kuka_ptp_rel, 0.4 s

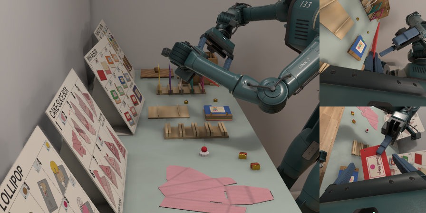R joints 74 54 -80 130 -112 40 -36, 412 -29 206, 35 73 -58, 75 15 64, 110. L joints 50 21 -35 80 -75 96 -8, 457 28 185, -38 -80 -46, -63 -14 76, 2. Torso joints 386. Base. Camera 644 1780 597, -3 -96 -29, -100 3 -2

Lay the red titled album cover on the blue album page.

R: PTP_REL {A1 -1.45, A2 -4.18, A3 -0.92, A4 -3.34, A5 -2.98, A6 -0.02, A7 0.38}
L: GRIP(0.0)
